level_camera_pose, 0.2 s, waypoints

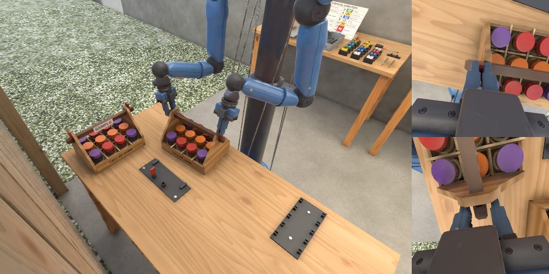R -169 766 984, 14 98 -11, -62 0 -78, 32. L 73 727 797, -22 94 -26, -78 -1 62, 7. Base. Camera 1759, 1 69 72, 100 -1 0
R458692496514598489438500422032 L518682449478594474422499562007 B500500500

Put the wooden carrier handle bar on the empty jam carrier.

R456691497 L518682449478594474422499562000
